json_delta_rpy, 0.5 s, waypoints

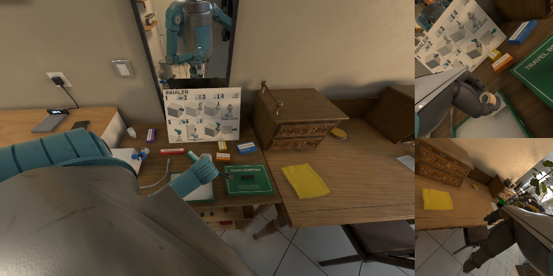R 451 -370 290, 0 0 -100, 100 0 0, 96, tips 15 -12 123, 21 106 124, 4 106 125. L 342 269 58, 0 1 -100, -70 -72 -1, 27, tips 15 -26 124, 21 -67 125, 4 -68 125. Base. Head 42 48. Camera 105 53 632, 50 45 -74, 67 -74 0

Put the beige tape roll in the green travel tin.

{"right": {"position": {"x": 0.0, "y": -0.1, "z": -0.1}}, "left": {"position": {"x": 1.2, "y": -0.9, "z": -15.1}, "rotation": {"roll": -0.5, "pitch": 0.2, "yaw": -0.4}, "grip": 0.13, "thumb": {"thumb_x": 1.1, "thumb_y": -15.7, "thumb_z": -4.4}, "index": {"index_x": -0.6, "index_y": 10.8, "index_z": -2.8}, "middle": {"middle_x": 0.2, "middle_y": 5.6, "middle_z": -1.8}}}
